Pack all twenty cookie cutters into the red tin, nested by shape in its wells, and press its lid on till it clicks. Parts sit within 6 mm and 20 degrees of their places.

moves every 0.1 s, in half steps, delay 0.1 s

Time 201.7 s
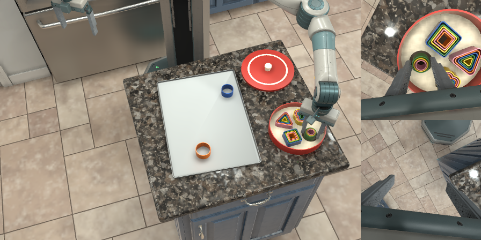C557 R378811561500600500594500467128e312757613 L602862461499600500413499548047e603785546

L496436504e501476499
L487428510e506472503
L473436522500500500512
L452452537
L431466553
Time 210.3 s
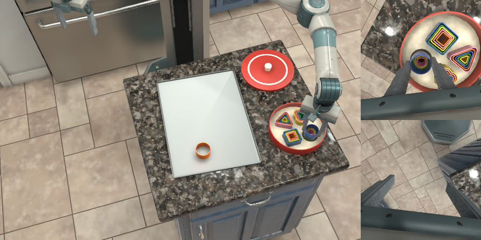C557 R378811561500600500594500467128e312757613 L602858461500600500412500548049e603784546

L499514501
L500506503
hold
hold
hold
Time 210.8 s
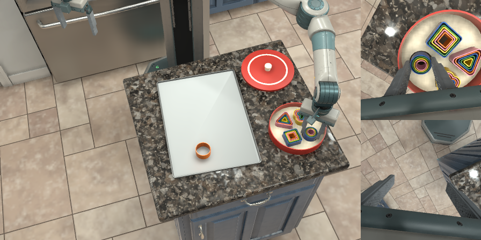C557 R378811561500600500594500467128e312757613 L602862461500600500412500548049e603785546

L500500503500500500510
L499500504500500500506
hold
hold
hold
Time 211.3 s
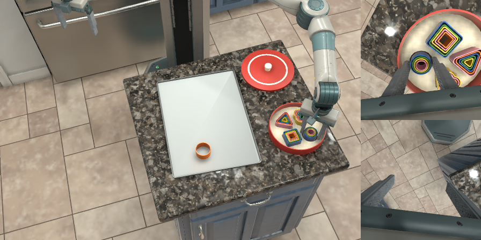C557 R379811561500600500594500467128e312757613 L602862461500600500412499548055e603785546

L499492501
L499484501
L499460501
L497436503
L486428500e499470496
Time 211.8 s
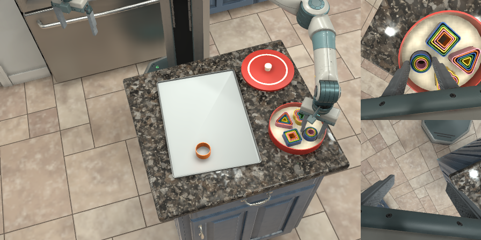C557 R378811561500600500594500467128e312757613 L602860461500600500412499548055e603785546

L469434500500500500512e494478492
L441452495e487484485
L416466491
L390478487
L373484485
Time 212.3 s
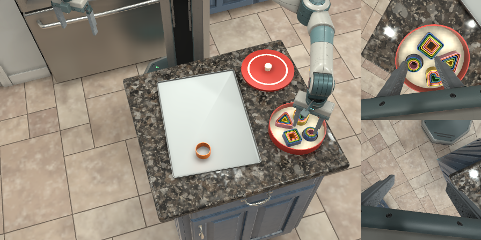C557 R378811561500600500594500467128e312757613 L595849460500600500412500548067e602780545

L364490485
L360494484
L358496485
L357498484
L357498484
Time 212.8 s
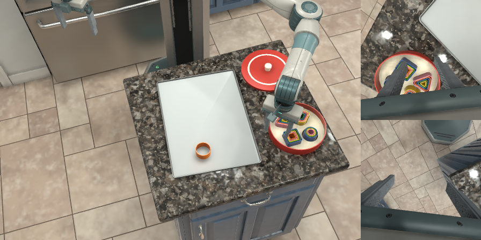C557 R378811561500600500594500467128e312757613 L565847455500600500412500548067e594781537

L357496484
L357496484
L357496484
L360496484
L360498484
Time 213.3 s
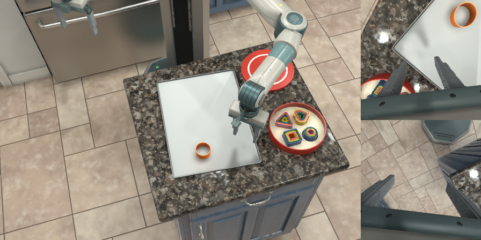C557 R378811561500600500594500467128e312757613 L535847451500600500412500548067e580783526

L358506485e399502449
L361516485
L374528486
L394534489
L421538493
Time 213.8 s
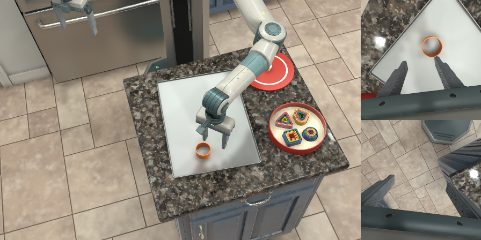C557 R378811561500600500594500467128e312757613 L507850447500600501412500548067e561784516

L448534496
L473522499
L489510500
hold
hold
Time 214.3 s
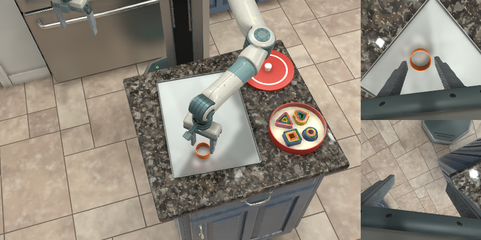C557 R378811561500600500594500467128e312757613 L499856446500600501412500548067e552787514

hold
L501506501500502500500
L501516501
L501524501
L501528501
L501524501
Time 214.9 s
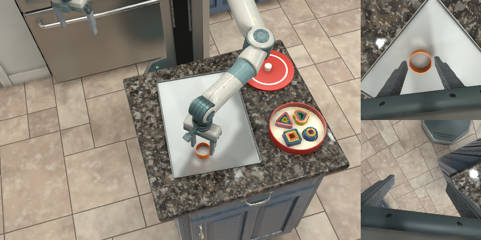C557 R378811561500600500594500467128e312757613 L498858446500600501412499548067e551788514

L500516503
L500508503
hold
hold
L500498503500500500490
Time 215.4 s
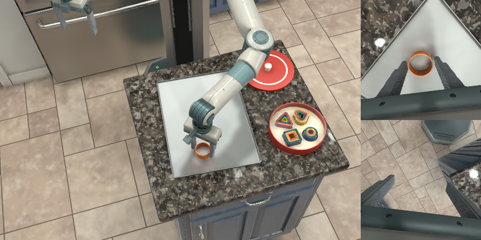C557 R378811561500600500594500467128e312757613 L499862446500600501413500548067e551790514

hold
hold
hold
L500498503500500500495
hold
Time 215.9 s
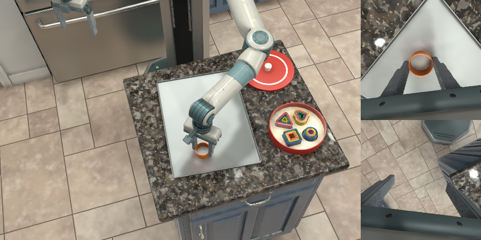C557 R378811561500600500594500467128e312757613 L499862446500600501413500548057e551790514

hold
L501494501
L501484501
L501454501
L503426503
L514422505
L531436508
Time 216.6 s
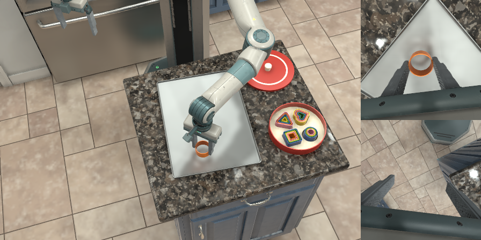C557 R378811561500600500594500467128e312757613 L499858446500600501413500548056e551788513

L558460512500500500500
L584474514
L609484517
L628490521
L636494524
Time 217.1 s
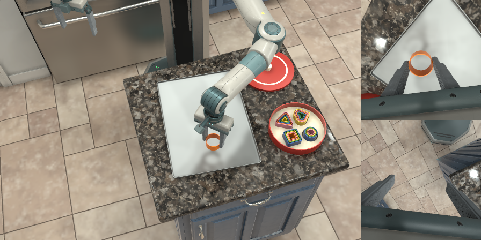C557 R378811561500600500594500467128e312757613 L511848448500600500413500548056e562783517

L639496524
L640496522
L640496522
L642498524
L642498524
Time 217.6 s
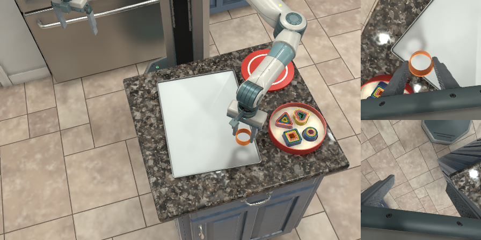C557 R378811561500600500594500467128e312757613 L539847452499600500413499548056e581783527

L642498524
L640496522
L639496524
L639498524
L639502524
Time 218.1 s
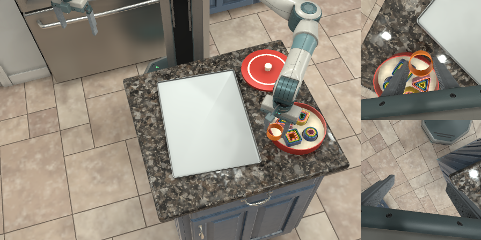C557 R378811561500600500594500467128e312757613 L566847456499600500413499549056e595782537

L637506522
L625510521
L608514518
L578514514
L551512511
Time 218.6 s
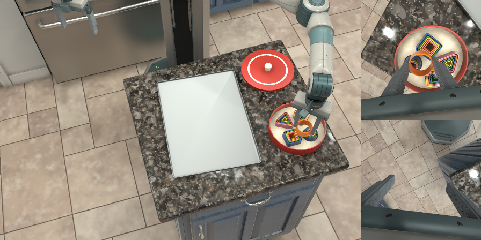C557 R379811561500600500594500467128e312757613 L596849460499600501413499548056e602781545

L527506507
hold
L504498504499500499500
hold
hold
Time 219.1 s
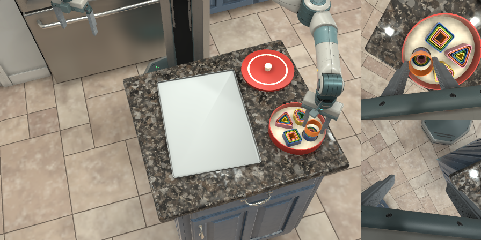C557 R378811561500600500594500467128e312757613 L603851461500600500413499548056e603782546

hold
L496506501
L496514499
L496522499
L497524500
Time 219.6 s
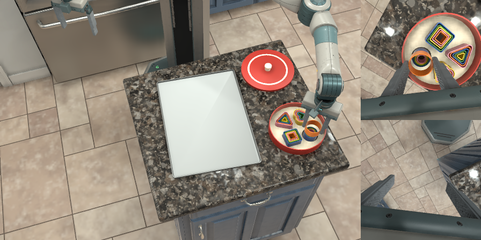C557 R378811561500600500594500467128e312757613 L603852461500600500412500548056e603782546

L497526503
L499522504e494502492
L499518504
L499512504
L499510504
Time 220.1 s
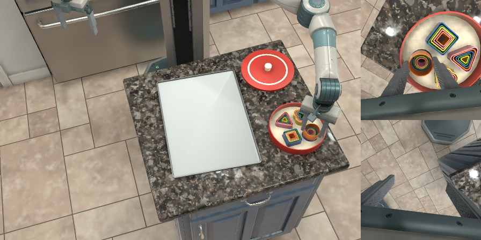C557 R378811561500600500594500467128e312757613 L602858461500600500413500548056e603783546

L499508504
L499510504
L499512504
L500512503
L499510501
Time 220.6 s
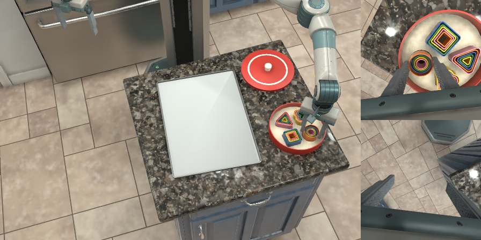C557 R378811561500600500594500467128e312757613 L602860461500600500412500548056e603784546

L499506501
hold
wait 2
L499498501
hold
hold
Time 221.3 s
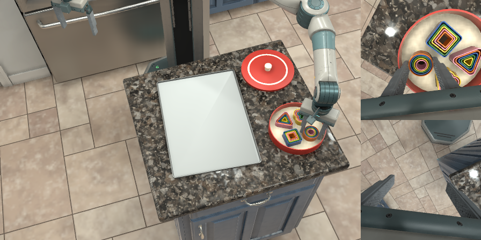C557 R378811561500600500594500467128e312757613 L602862461500600500413500548056e603784546

hold
L500498503500500500510
L500498503500500500506
hold
L497496503
hold
L497492503
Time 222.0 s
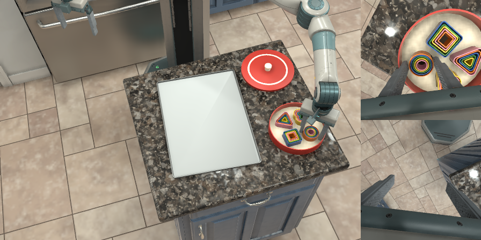C557 R378811561500600500594500467128e312757613 L603862461500600500413500548062e603784546

L499480504
L500454503
L497434509
L493430518
L486440537500500500482
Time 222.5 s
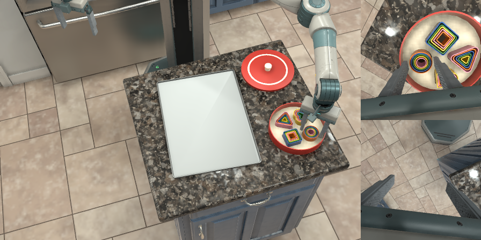C557 R378811561500600500594500467128e312757613 L602858461500600500413500548062e603783546

L477456561
L467468585
L460480607
L455486621
L452492629
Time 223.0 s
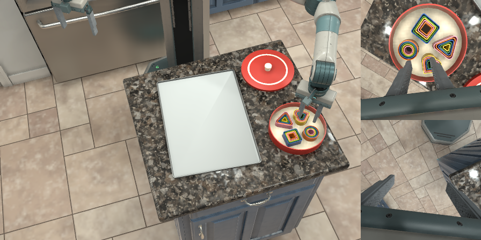C557 R378811561500600500594500467128e312757613 L598848473500600500412500548044e612779558

L449496632
L448498634
L448498634
L448498634
L449498632
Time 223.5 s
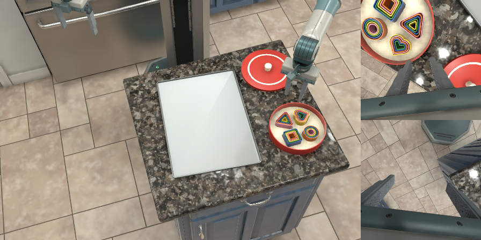C557 R378811561500600500594500467128e312757613 L588847499501600499413501548044e622774577

L449498632e524480579
L449502632e518482573
L449510632e515488571
L451520628
L456530614
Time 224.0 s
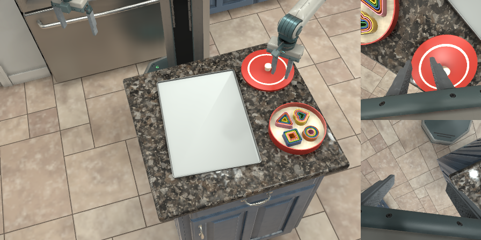C557 R378811561500600500594500467128e312757613 L578848526501600499413501548044e627769594

L463536592
L473534568
L481528546
L490516524
hold
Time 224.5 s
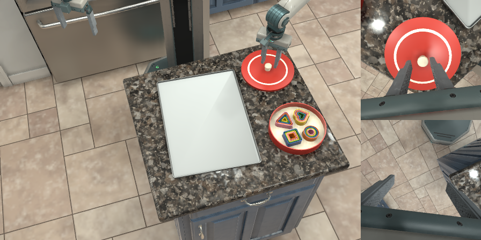C557 R378811561500600500594500467128e312757613 L571854543500600500413500548044e628767602

hold
L499498504
hold
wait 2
L499510501
L500520500
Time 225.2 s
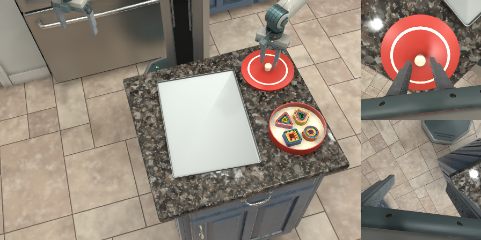C557 R378811561500600500594500467128e312757613 L571855544500600500412500548044e628766603

L500530500
L500532500
L499526501
L500518503
L500510503
